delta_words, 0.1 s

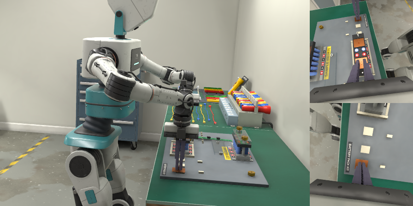R 121 519 1418, 0 100 0, 100 0 -8, 3. L 159 453 1750, -4 86 -50, -100 1 8, 14. Base. Camera 554, 1 19 98, 100 -5 0

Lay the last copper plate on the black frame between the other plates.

R right 0 tipaway 0 close 3 L right 0 tipaway 0
